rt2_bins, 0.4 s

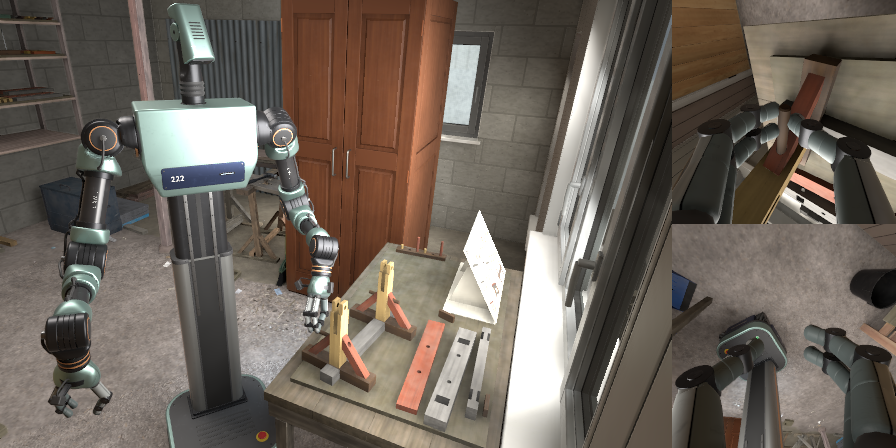R 453 -365 127, -15 -7 -99, -38 -92 12, 38, tips 0 -28 145, 12 27 147, -12 27 146. L 403 228 134, 45 -29 -84, -45 74 -50, 6, tips 0 12 145, 12 -11 146, -12 -11 146. Base. Camera 1350 -193 915, -82 41 -40, 44 90 3

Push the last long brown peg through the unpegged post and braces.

0 128 128 128 128 128 128 176 128 128 128 128 128 128 128 128 128 138 134 129 128 128 128 255 128 128 128 128 128 128 128 128 128 128 128 128
